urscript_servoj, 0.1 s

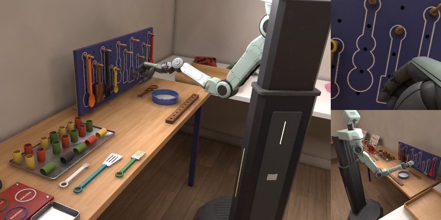R joints -42 23 81 43 -44 -15, 516 595 116, -10 65 -75, 62 63 47, 29, tips 20 32 149, 30 80 150, 8 80 150, -13 48 80. Torso joints 638. Base. Camera -1281 648 744, 90 -11 -42, -10 -99 5
servoj([-0.7346, 0.4083, 1.4119, 0.7500, -0.7693, -0.2579])
rq_move(192)
set_thumb([0.020, 0.032, 0.149])
set_index([0.030, 0.080, 0.150])
set_middle([0.008, 0.080, 0.150])
set_ring([-0.013, 0.048, 0.080])
set_torso([0.638])
set_base([0.000, 0.000, 0.0000])

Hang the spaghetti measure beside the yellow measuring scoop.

servoj([-0.7232, 0.5155, 1.3688, 0.5188, -1.0052, -0.2414])
set_thumb([0.020, 0.033, 0.149])
set_base([0.000, 0.000, 0.0001])
